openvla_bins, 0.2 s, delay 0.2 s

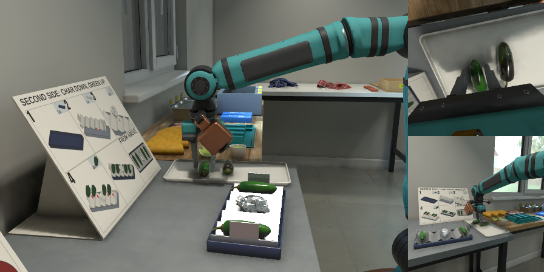R 1 75 1106, 3 95 30, 100 -1 -8, 37. Camera 359, -1 -97 -23

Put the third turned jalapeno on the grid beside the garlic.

128 128 128 127 128 128 85
